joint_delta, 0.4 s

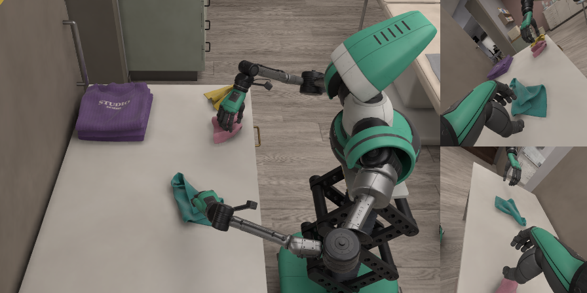R joints 24 48 -7 118 74 -85 -23, 451 -222 940, 1 1 -100, 57 82 1, 47, tips 15 16 124, 21 78 126, 4 78 126, -13 78 122, -28 80 109. L joints 62 62 -61 92 118 -52 -57, 533 192 915, 9 -28 -95, -37 88 -30, 46, tips 15 -16 124, 21 -78 125, 4 -78 125, -13 -78 122, -27 -80 109. Torso joints 249. Base. Camera 498 1239 2139, 0 -74 -67, -100 -1 1

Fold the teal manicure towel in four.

R500500500499500500499501t500500500i500499500m500499500r500500500l500500500 L502346524267588338261501t500500500i500500500m500500500r500500500l500500500 B500500500
